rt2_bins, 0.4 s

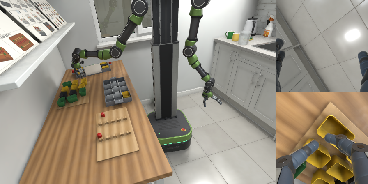R -64 -840 953, 0 1 -100, 60 80 1, 22, tips 0 -14 146, 12 13 147, -12 37 147. L 195 382 597, 29 41 -86, -50 -71 -50, 126, tips 0 75 145, 12 -74 147, -12 -74 147. Base. Camera 1309 -353 1539, -85 3 -53, 10 99 -10

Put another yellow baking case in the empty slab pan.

0 128 128 127 128 128 128 211 128 128 128 128 128 128 128 128 128 128 128 128 128 128 128 0 128 128 128 128 128 128 128 128 128 128 128 128
